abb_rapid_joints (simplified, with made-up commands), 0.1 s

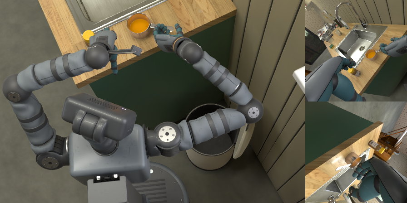R joints 84 80 -54 125 90 -63 -83, 459 -237 1146, 92 -15 -37, -5 87 -49, 26, tips 15 27 124, 21 67 126, 4 68 125, -12 68 122, -27 70 109. L joints 151 9 -86 85 114 -99 79, 321 -52 1285, 0 0 -100, -100 0 0, 96, tips 15 12 123, 21 -106 124, 4 -106 125, -13 -107 122, -28 -104 102. Torso joints 724. Camera -308 -238 2508, 35 6 -93, -9 -99 -10
T_ROB_R: MoveAbsJ [84.2,80.5,-54.4,125.4,90.5,-62.9,-82.8], v10, fine, tool0;
T_ROB_R: g_MoveTo 25.8;
T_ROB_R: Set_thumb [15.0,26.7,124.3];
T_ROB_R: Set_index [21.0,67.3,125.9];
T_ROB_R: Set_middle [4.0,67.6,125.2];
T_ROB_R: Set_ring [-12.4,68.2,121.7];
T_ROB_R: Set_little [-27.5,70.1,109.2];
T_ROB_L: MoveAbsJ [151.5,9.0,-86.4,85.1,113.7,-99.0,78.7], v10, fine, tool0;
T_ROB_L: g_MoveTo 96.0;
T_ROB_L: Set_thumb [15.0,12.0,123.1];
T_ROB_L: Set_index [21.1,-105.6,124.2];
T_ROB_L: Set_middle [4.0,-106.2,125.3];
T_ROB_L: Set_ring [-12.5,-106.9,121.5];
T_ROB_L: Set_little [-28.1,-104.4,102.2];
Set_torso [724.3];

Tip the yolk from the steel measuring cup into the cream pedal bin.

T_ROB_R: MoveAbsJ [84.0,79.4,-54.8,125.3,89.3,-63.7,-83.2], v80, fine, tool0;
T_ROB_R: g_MoveTo 26.0;
T_ROB_R: Set_thumb [15.0,26.4,124.3];
T_ROB_R: Set_index [20.9,67.3,125.9];
T_ROB_R: Set_middle [4.1,68.2,125.4];
T_ROB_R: Set_ring [-12.5,68.1,121.7];
T_ROB_R: Set_little [-27.4,69.9,109.2];
